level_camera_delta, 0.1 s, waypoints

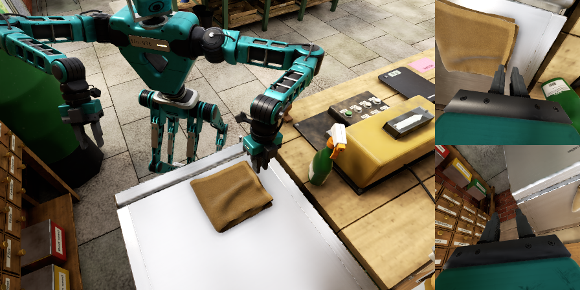R -386 553 449, 6 88 -47, 99 0 13, 35. L 110 610 397, 3 99 -11, 88 3 47, 16. Camera 697, -2 79 62, 100 3 0

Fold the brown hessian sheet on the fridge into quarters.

R500501500499500500500 L490530480500500500496
